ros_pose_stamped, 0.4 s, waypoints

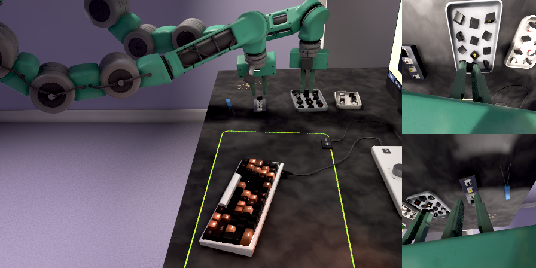R 506 254 69, -1 33 -94, -96 -25 -8, 23. L 638 336 51, 0 0 -100, 100 2 0, 13. Base. Camera 806 -839 561, -37 79 -49, 92 39 -7
right_pose: {position: {x: 0.5058, y: 0.2537, z: 0.0686}, orientation: {x: -0.785, y: 0.596, z: 0.104, w: 0.131}}
right_gripper: {position: 0.0232}
left_pose: {position: {x: 0.6379, y: 0.3364, z: 0.0505}, orientation: {x: 0.699, y: 0.715, z: -0.001, w: 0.001}}
left_gripper: {position: 0.0135}
base: {forward: 0.0000, left: 0.0000, turn_left: 0.000}

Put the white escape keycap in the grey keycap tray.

right_pose: {position: {x: 0.5053, y: 0.2563, z: 0.0672}, orientation: {x: -0.785, y: 0.595, z: 0.106, w: 0.135}}
left_pose: {position: {x: 0.6379, y: 0.3354, z: 0.0465}, orientation: {x: 0.699, y: 0.715, z: 0.000, w: 0.002}}
left_gripper: {position: 0.0003}
base: {forward: 0.0000, left: -0.0001, turn_left: 0.000}
